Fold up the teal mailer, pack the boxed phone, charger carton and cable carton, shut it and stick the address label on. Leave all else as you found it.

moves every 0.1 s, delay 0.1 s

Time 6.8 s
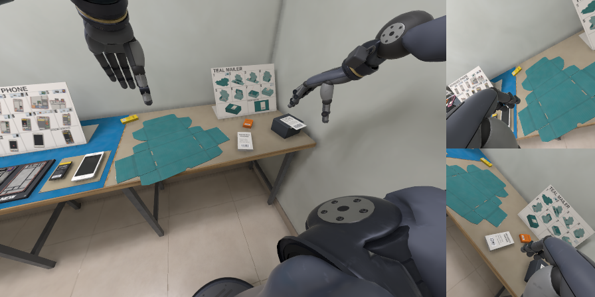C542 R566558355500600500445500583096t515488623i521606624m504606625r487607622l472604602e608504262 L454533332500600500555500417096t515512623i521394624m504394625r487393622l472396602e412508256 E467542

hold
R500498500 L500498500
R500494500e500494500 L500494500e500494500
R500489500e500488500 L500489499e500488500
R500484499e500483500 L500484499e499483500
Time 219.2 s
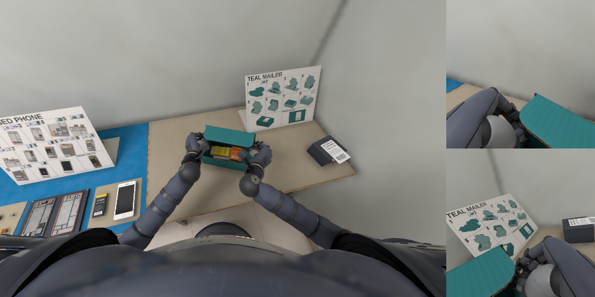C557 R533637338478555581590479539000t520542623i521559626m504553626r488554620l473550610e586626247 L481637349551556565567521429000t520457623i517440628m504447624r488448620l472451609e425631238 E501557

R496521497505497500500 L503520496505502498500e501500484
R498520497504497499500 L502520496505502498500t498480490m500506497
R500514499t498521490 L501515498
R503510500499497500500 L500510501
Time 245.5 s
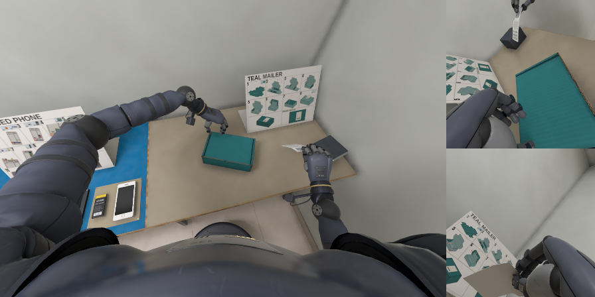C557 R579625325514548587491413549000t515542624i521553625m504553625r487548621l473551609e577618192 L491640360500600499400499494036t515479624i521428626m504428626r488427622l473425609e412577308 E501557

Re517494501
Re521493502
Re526491503
Re532487505
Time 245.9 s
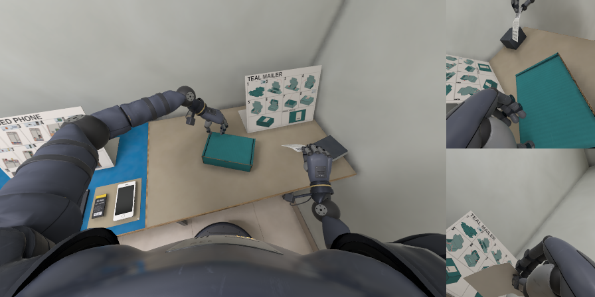C557 R579625325514548587491413549000t515542624i521553625m504553625r487548621l473551609e585616193 L491640360500600499400500494036t515479624i521428626m504428626r488427622l473425609e412577308 E501557

Re538483509
R500500500e542481514
Re544478519
Re543476523
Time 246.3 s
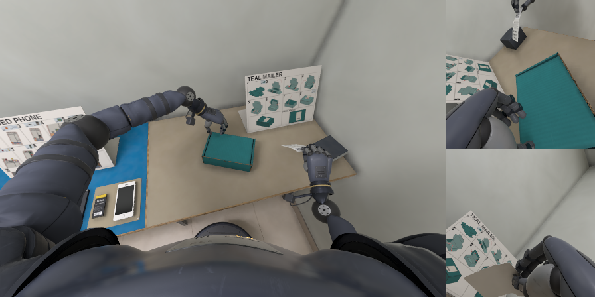C557 R579625325514548587492413549000t515542624i521553625m504553625r487548621l473551609e601609197 L491640360500600499400500494036t515479624i521428626m504428626r488427622l473425609e412577308 E501557

R499500500e540475527
Re526482520
R500500500
hold
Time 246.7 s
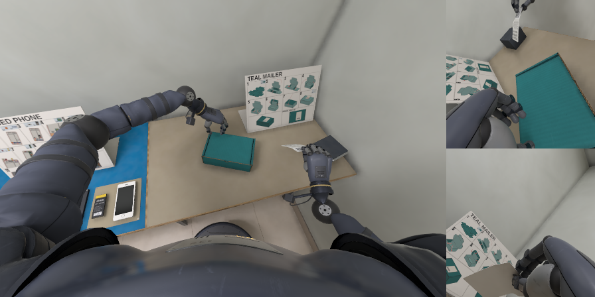C557 R579625325514548587491413549000t515542624i521553625m504553625r487548621l473551609e616599207 L491640360499600499400499494036t515479624i521428626m504428626r488427622l473425609e412577307 E501557

hold
hold
Re503498502
Re513490512
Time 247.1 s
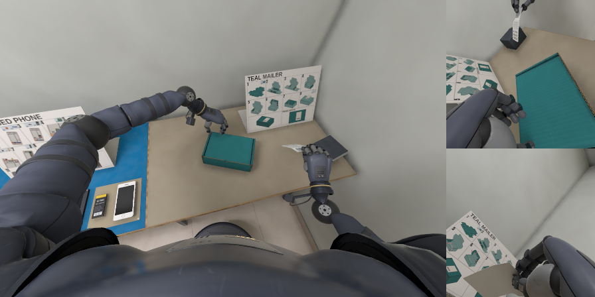C557 R579625325514548587492413549000t515542624i521553625m504553625r487548621l473551609e617599207 L491640360500600499400499494036t515479624i521428626m504428626r488427622l473425609e412577308 E501557

Re521483522
Re522481525
Re519482525
Re516483525
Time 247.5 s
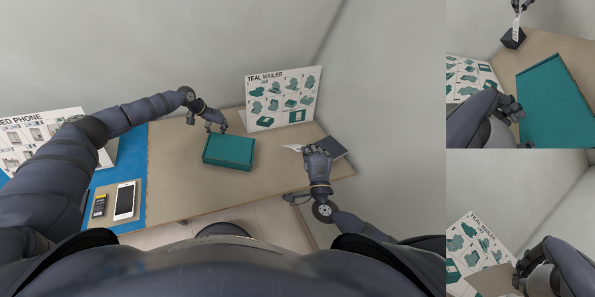C557 R579625325514548587491413549000t515542624i521553625m504553625r487548621l473551609e624593215 L491640360500600499400499494036t515479624i521428626m504428626r488427622l473425609e412577308 E501557

Re513484524
Re511486522
Re509487520
Re507488519
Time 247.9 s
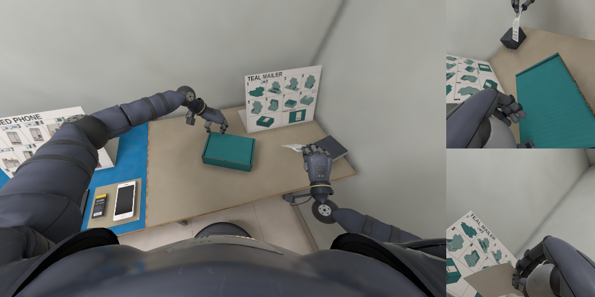C557 R579625325514548587492413549000t515542624i521553625m504553625r487548621l473551609e630586226 L491640360499600500400499494036t515479624i521428626m504428626r488427622l473425609e412577308 E501557

hold
hold
hold
hold
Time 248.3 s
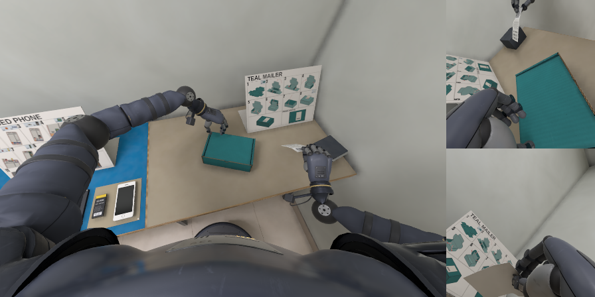C557 R579625325514548587492413549000t515542624i521553625m504553625r487548621l473551609e632583230 L491640360499600499400499494036t515479624i521428626m504428626r488427622l473425609e412577308 E501557

R478500506500503499500e487527503
R455501512500507499500e470555506
R446501514500509500500e457565509
R446500514500509500500e450561512
